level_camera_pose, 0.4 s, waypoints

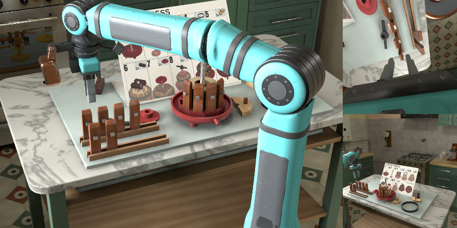R -213 749 1339, 1 100 1, 31 1 -95, 32. Camera 914, 0 52 86, 100 -1 0
R447687585501600501531501405032

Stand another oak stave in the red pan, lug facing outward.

R444691583500600500536500407032
